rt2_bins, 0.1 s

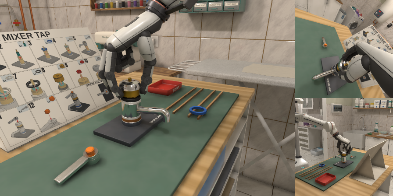R 602 357 122, 0 -1 -100, 51 86 -1, 41, tips 21 35 177, 34 97 178, 9 97 177, -15 60 79, -31 59 72. Camera 181 697 296, 68 -65 -35, -69 -72 -2

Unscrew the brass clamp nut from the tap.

0 128 128 128 128 128 154 207 128 128 128 128 128 128 128 128 128 128 128 128 128 128 128
